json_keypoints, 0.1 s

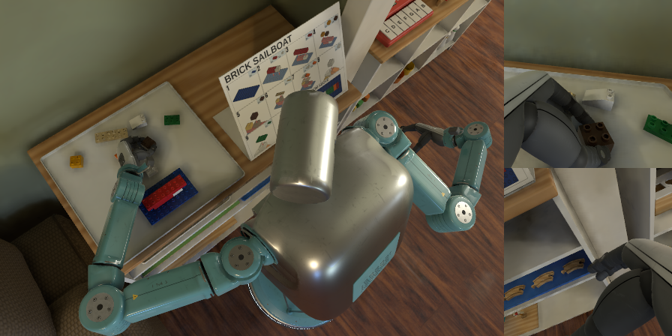R 78 -421 738, 26 79 -55, 76 -52 -40, 96, tips 15 -12 123, 21 106 124, 4 106 125. L 609 192 802, 15 -75 -64, -98 -19 0, 14, tips 15 -26 124, 15 -67 125, 6 -44 67. Base. Camera 99 328 1823, 22 -29 -93, -69 -72 6
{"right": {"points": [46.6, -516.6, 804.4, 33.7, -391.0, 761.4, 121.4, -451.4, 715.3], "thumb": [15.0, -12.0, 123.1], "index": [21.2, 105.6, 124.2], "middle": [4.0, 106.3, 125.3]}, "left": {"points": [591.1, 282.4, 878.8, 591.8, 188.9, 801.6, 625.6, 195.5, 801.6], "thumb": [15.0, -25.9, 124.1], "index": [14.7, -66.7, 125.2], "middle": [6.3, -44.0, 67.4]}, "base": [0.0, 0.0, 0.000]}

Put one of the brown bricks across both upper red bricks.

{"left": {"points": [591.2, 282.4, 887.8, 598.8, 190.3, 810.6, 618.6, 194.1, 810.6], "thumb": [16.3, -43.6, 119.2], "index": [17.5, -48.8, 120.1], "middle": [6.2, -44.0, 65.1]}}
